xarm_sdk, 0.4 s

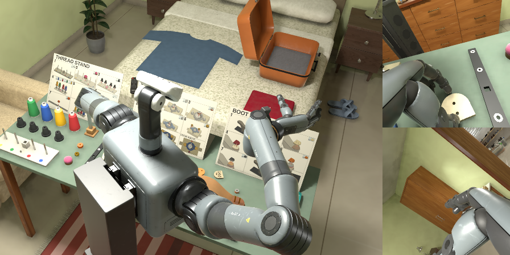R 506 -151 711, 80 60 4, 60 -80 -2, 96, tips 17 -13 122, 29 106 123, 6 107 125, -18 107 121. L 196 573 27, -19 25 -95, 70 72 5, 24, tips 17 -19 124, 26 -74 125, 6 -44 75, -13 -40 66. Base. Camera -402 -667 1498, 49 54 -69, 78 -63 6
right.set_servo_cartesian([506.1, -151.2, 710.9, -26.0, -87.3, -117.4])
right.set_gripper_position(850)
right.move_thumb(16.8, -12.7, 121.9)
right.move_index(29.1, 106.0, 123.5)
right.move_middle(5.6, 107.0, 124.6)
right.move_ring(-18.0, 106.8, 121.1)
left.set_servo_cartesian([196.3, 572.8, 27.0, 177.2, -18.1, 136.8])
left.set_gripper_position(209)
left.move_thumb(16.9, -18.6, 123.5)
left.move_index(26.0, -73.7, 125.0)
left.move_middle(5.6, -43.8, 75.3)
left.move_ring(-13.1, -40.4, 66.5)
base.move(0.0, 0.0, 0.0)

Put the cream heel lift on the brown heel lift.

right.set_servo_cartesian([506.2, -151.5, 710.8, -26.3, -87.3, -117.1])
left.set_servo_cartesian([197.4, 574.0, 26.2, 177.2, -18.1, 136.8])
left.set_gripper_position(205)
left.move_thumb(17.0, -18.7, 123.5)
left.move_index(26.1, -73.8, 125.0)
left.move_middle(5.6, -43.1, 74.7)
left.move_ring(-13.4, -40.6, 66.0)
